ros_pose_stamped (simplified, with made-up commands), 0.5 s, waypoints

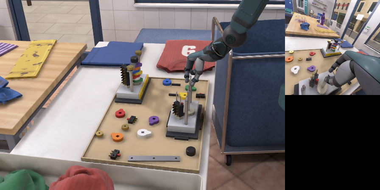R 281 -369 186, 37 0 -93, 0 -100 0, 7, tips 15 28 124, 16 57 125, 6 43 75. Base. Camera 932 547 805, -38 -77 -52, -88 48 -5
pose: {position: {x: 0.2806, y: -0.3695, z: 0.1857}, orientation: {x: -0.982, y: -0.002, z: -0.191, w: 0.001}}
gripper: {position: 0.0071}
thumb: {thumb_x: 0.0154, thumb_y: 0.0282, thumb_z: 0.1244}
index: {index_x: 0.0163, index_y: 0.0572, index_z: 0.1253}
middle: {middle_x: 0.0062, middle_y: 0.0434, middle_z: 0.0747}
base: {forward: 0.0000, left: 0.0000, turn_left: 0.000}

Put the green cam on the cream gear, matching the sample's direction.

pose: {position: {x: 0.2805, y: -0.3697, z: 0.1857}, orientation: {x: -0.982, y: -0.001, z: -0.190, w: 0.000}}
gripper: {position: 0.0000}
thumb: {thumb_x: 0.0154, thumb_y: 0.0360, thumb_z: 0.1244}
index: {index_x: 0.0169, index_y: 0.0511, index_z: 0.1254}
middle: {middle_x: 0.0061, middle_y: 0.0435, middle_z: 0.0743}
base: {forward: 0.0001, left: 0.0000, turn_left: 0.000}
